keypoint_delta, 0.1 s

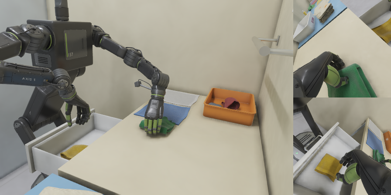R -293 431 828, -7 98 -17, 42 18 89, 32, tips 15 23 124, 21 70 125, 4 70 125, -12 71 122, -27 73 109. L 42 453 856, 5 98 19, 27 -20 94, 38, tips 15 -20 124, 21 -73 125, 4 -74 125, -13 -74 122, -27 -76 109. Base. Camera 1293, 2 34 94, 100 -5 0

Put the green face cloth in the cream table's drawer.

R500500500498499496502501504t500500500i500501500m500500500r500500500l500500500 L501502500500498501505499520t500495500i500505500m500505500r500506500l500505500 B500500500
